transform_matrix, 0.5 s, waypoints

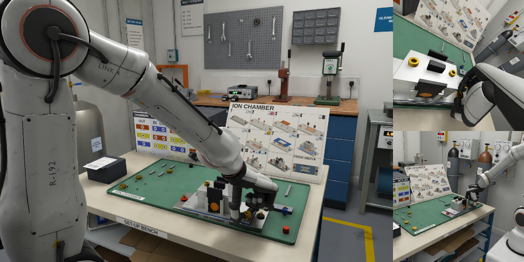R 529 -184 26, 1 -1 -100, 89 -45 1, 6, tips 24 46 154, 26 83 156, 9 64 89, -14 60 80, -31 59 72. Base. Camera -169 -343 491, 88 40 -27, 40 -91 -3
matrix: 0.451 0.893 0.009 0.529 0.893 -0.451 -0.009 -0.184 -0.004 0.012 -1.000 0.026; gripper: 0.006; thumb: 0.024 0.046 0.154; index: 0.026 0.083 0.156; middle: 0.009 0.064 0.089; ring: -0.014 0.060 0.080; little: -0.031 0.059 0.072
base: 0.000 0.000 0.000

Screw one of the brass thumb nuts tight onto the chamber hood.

matrix: 0.451 0.893 0.008 0.529 0.893 -0.451 -0.010 -0.184 -0.005 0.011 -1.000 0.026; gripper: 0.011; thumb: 0.024 0.043 0.154; index: 0.026 0.086 0.157; little: -0.030 0.059 0.073
